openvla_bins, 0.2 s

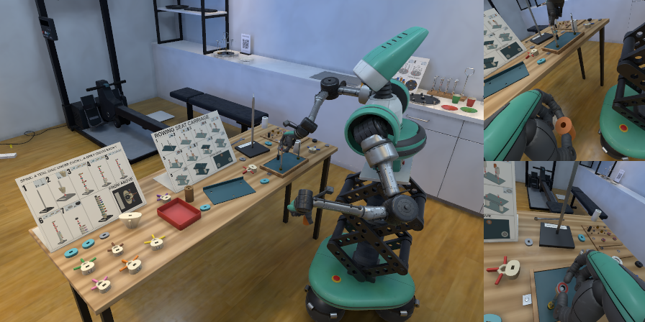R 206 -52 1740, -34 85 40, -21 -48 85, 8, tips 17 31 107, 18 61 108, 7 45 63, -10 43 56, -22 42 51. L 257 227 1355, 32 77 56, 30 47 -83, 12, tips 17 -28 107, 17 -64 109, 6 -45 63, -10 -43 56, -22 -42 51. Base. Camera 940, 1 -87 -49

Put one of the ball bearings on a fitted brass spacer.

128 131 130 128 128 128 0 128 128 128 128 128 128 128 128 128 128 128 128 128 128 128 128 128 128 128 128 128 0 128 128 128 128 128 128 128 128 128 128 128 128 128 128 128 128 128 128
